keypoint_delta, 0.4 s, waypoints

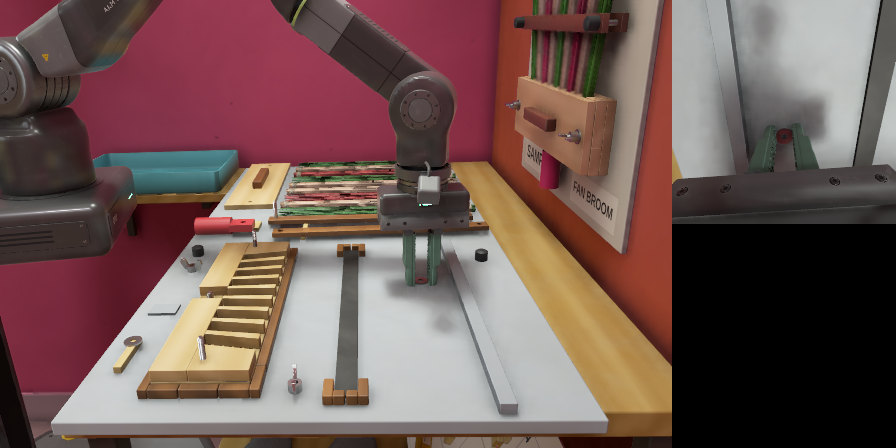R 101 322 677, 0 100 0, -100 0 -2, 18. Base. Camera 349, -1 34 94, 100 4 0

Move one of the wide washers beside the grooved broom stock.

R498494502481500499517500500 B500500500
